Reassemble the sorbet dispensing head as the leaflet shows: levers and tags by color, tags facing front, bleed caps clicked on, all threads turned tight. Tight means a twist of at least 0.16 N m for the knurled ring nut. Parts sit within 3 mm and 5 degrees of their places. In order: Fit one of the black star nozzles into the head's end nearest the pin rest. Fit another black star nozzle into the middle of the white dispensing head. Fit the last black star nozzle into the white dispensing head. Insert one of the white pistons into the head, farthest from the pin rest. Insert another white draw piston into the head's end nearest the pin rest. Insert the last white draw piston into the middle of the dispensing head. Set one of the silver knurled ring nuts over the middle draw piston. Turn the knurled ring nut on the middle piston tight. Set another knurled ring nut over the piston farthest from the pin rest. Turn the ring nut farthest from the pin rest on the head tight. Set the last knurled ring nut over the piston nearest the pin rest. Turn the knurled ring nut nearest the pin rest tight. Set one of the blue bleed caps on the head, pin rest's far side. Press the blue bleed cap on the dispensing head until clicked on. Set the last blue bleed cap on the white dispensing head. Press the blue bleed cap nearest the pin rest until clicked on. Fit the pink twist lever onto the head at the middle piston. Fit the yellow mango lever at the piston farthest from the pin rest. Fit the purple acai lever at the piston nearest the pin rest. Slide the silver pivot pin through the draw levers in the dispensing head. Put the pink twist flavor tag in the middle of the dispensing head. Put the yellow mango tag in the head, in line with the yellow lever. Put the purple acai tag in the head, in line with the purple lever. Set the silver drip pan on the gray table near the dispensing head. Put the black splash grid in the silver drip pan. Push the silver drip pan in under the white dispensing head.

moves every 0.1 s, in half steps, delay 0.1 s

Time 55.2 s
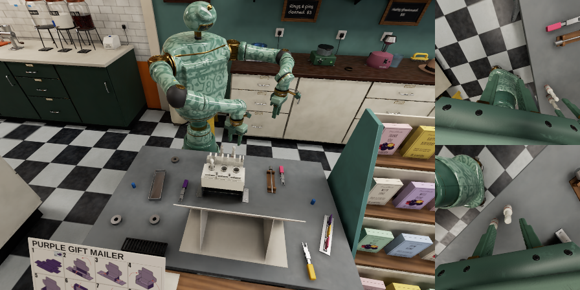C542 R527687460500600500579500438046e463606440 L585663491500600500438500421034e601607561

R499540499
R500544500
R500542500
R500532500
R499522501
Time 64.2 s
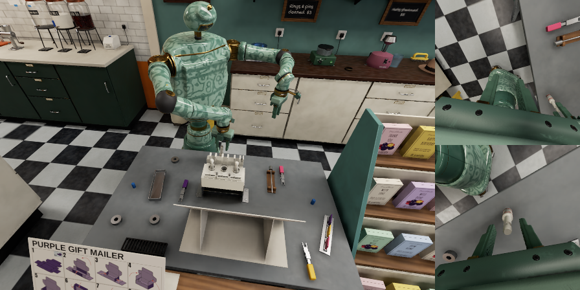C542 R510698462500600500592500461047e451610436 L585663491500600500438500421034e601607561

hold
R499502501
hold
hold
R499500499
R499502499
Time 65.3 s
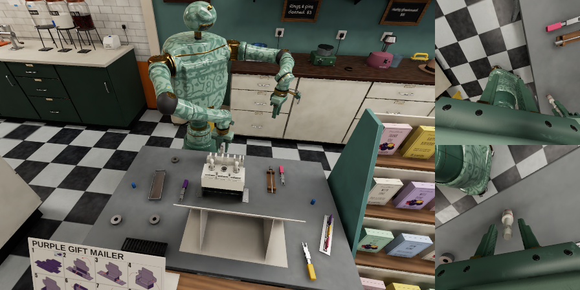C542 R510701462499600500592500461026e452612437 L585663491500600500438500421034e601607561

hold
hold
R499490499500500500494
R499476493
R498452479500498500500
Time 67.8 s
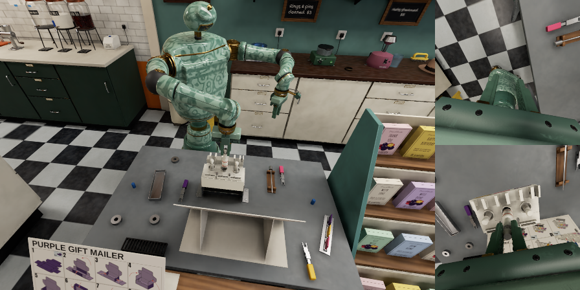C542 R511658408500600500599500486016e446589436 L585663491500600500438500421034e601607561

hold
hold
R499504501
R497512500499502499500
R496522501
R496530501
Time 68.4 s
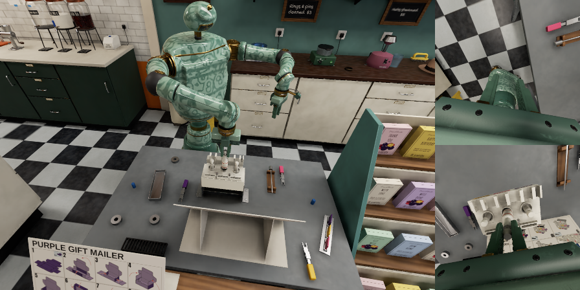C542 R510660408500600499599500486016e446590436 L585663491500600500438500421034e601607561

R497542500
R499550501
R500548503
R501542501
R500528500
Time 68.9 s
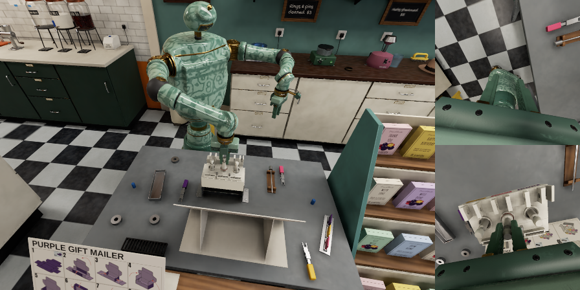C542 R510672408500600499599500486016e446596435 L585663491500600500438500421034e601607561

R499516501
R499506501
hold
hold
R499502501500500500515
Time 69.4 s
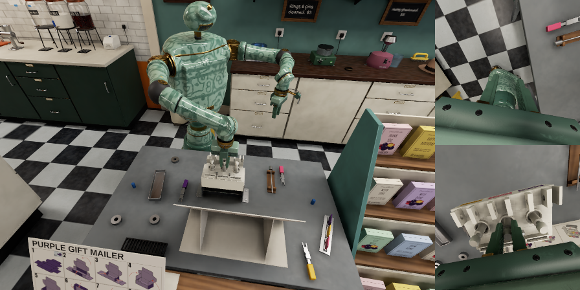C542 R510676408500600499599500486016e447599435 L585662491500600500438500421034e601607561

hold
hold
hold
R500496500
R500484500
R499468501
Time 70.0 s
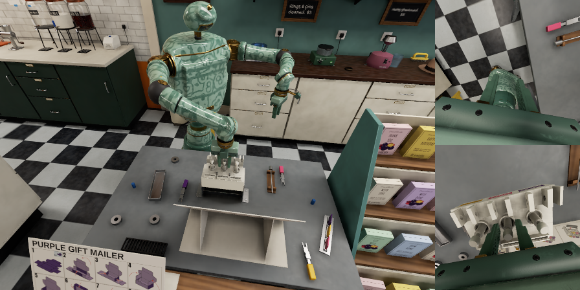C542 R510676408500600499599500486031e447599435 L585663491500600500438500421034e601607561

R493450504
R485438510
R465448527
R444468543501500501506
R423486556
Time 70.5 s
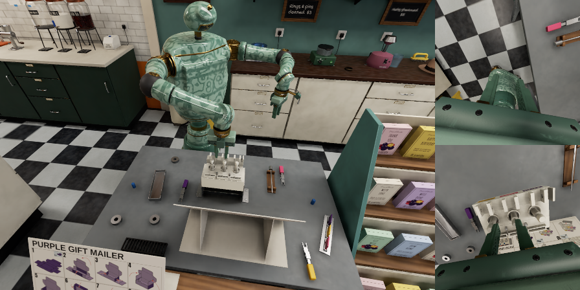C542 R505664412500600499599499486031e441591435 L585663491500600500438500421034e601607561

R411498564501500501510
R410504568
R410510568501500501509
R413520566
R416536563501500501507
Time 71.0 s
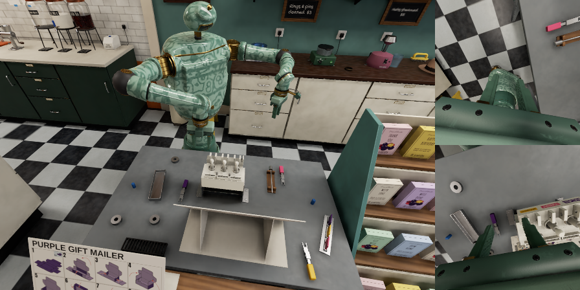C542 R482664429500600499599500486055e416589436 L585663491500600500438500421034e601607561

R423552558e432524517
R430566554501500501505e445526516
R434572553e446540517
R434576553e442554522
R432576551501500499500e445552527
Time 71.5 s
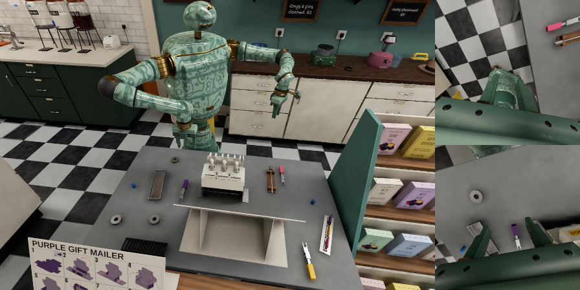C542 R463680444500600499599500486067e398597440 L585663491500600500438500421034e601607561

R432574551e451544530
R435574551e452544531
R439568547e462536530
R452554537e472524523
R468536527
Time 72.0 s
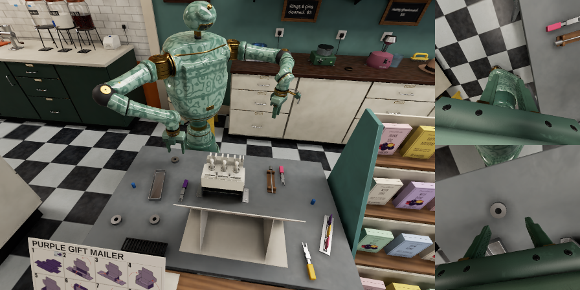C542 R446700457500600500599500486067e385609448 L585662491500600500438500421034e601606561

R483518514
hold
hold
hold
R499524501
R497548503
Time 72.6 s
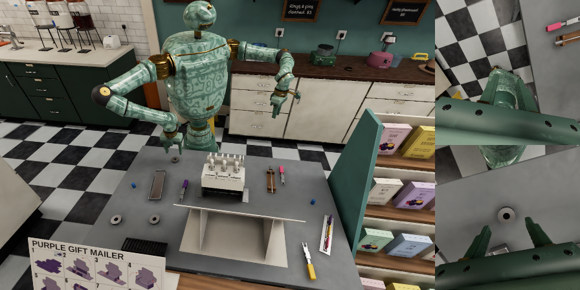C542 R443703459500600500599500486067e382610450 L585663491500600500438500421034e601606561

R499552504
R500542503
R499536501
R499532501
R500520500
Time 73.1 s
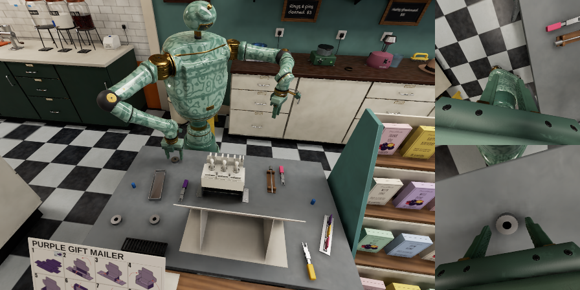C542 R443715460500600500599500486067e388615447 L585663491500600500438500421034e601606561

hold
hold
hold
R499500501500500500466
hold
hold
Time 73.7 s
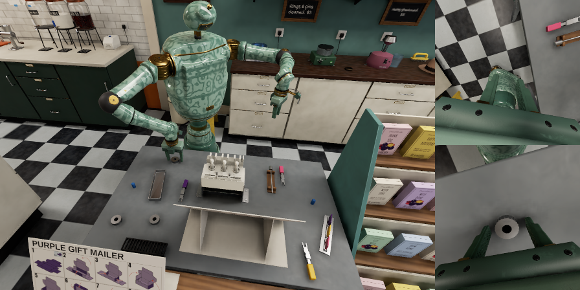C542 R443718460500600500599500486059e389617446 L585663491500600500438500421034e601606561

hold
R501494499
R504486499
R511470491500498500500
R525452480500494500500
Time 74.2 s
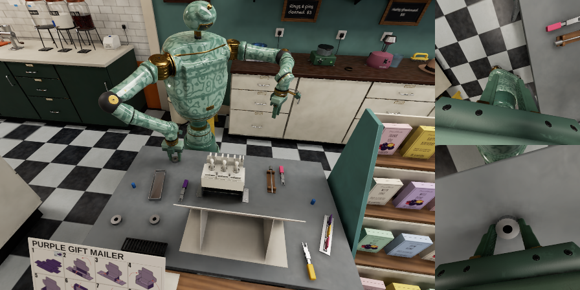C542 R443716460500600500599500486043e389616446 L585663491500600500438500421034e601606561

R541438470500492500500
R551428463500490500500
R555424459500488500500
R556424457500486500500
R556424457500486500500
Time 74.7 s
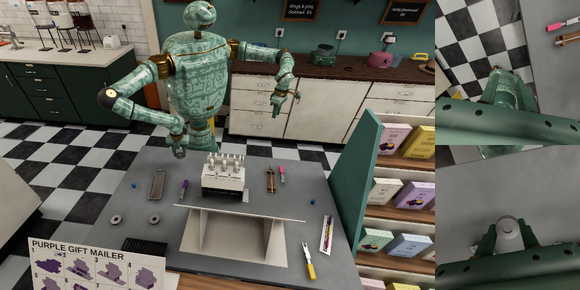C542 R454700451500600500600500494043e391610444 L585663491500600500438500421034e601606561

R556422457499488501500
R556424457499488501500
R556424457500488500500
R558424459500488500500
R558424459500488500500
